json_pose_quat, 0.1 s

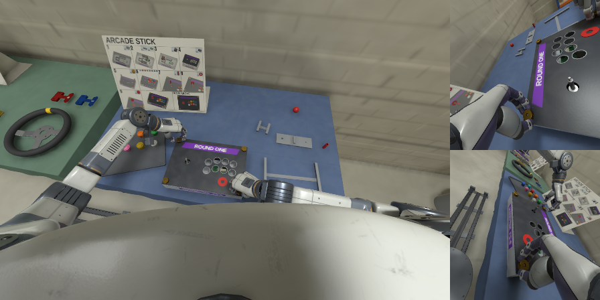R 270 -68 75, 0 1 -100, 66 75 0, 14, tips 11 33 124, 25 58 125, 6 66 126, -11 43 56, -22 42 51. L 530 195 76, 0 0 -100, -37 93 0, 15, tips 15 -32 124, 24 -62 125, 6 -62 125, -10 -43 56, -22 -42 51. Base. Head -3 62. Camera 114 -2 729, 47 -2 -88, -5 -100 0
{"right": {"position": [0.270, -0.068, 0.075], "rotation": [0.003, -0.351, -0.936, -0.003], "gripper": 0.014, "thumb": [0.011, 0.033, 0.124], "index": [0.025, 0.058, 0.125], "middle": [0.006, 0.066, 0.126], "ring": [-0.011, 0.043, 0.056], "little": [-0.022, 0.042, 0.051]}, "left": {"position": [0.530, 0.195, 0.076], "rotation": [0.000, 0.189, -0.982, 0.001], "gripper": 0.015, "thumb": [0.015, -0.032, 0.124], "index": [0.024, -0.062, 0.125], "middle": [0.006, -0.062, 0.125], "ring": [-0.010, -0.043, 0.056], "little": [-0.022, -0.042, 0.051]}, "base": [0.000, 0.000, 0.000], "head": [-0.050, 1.080]}

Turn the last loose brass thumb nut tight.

{"right": {"position": [0.272, -0.069, 0.075], "rotation": [0.002, -0.352, -0.936, -0.002], "gripper": 0.001, "thumb": [0.022, 0.060, 0.113], "index": [0.022, 0.047, 0.120], "middle": [0.005, 0.047, 0.118], "ring": [-0.011, 0.044, 0.055]}, "left": {"position": [0.530, 0.194, 0.076], "rotation": [0.002, 0.186, -0.983, 0.000], "gripper": 0.000, "thumb": [0.010, -0.061, 0.112], "index": [0.022, -0.047, 0.120], "middle": [0.005, -0.048, 0.118], "ring": [-0.010, -0.043, 0.055], "little": [-0.021, -0.042, 0.051]}}
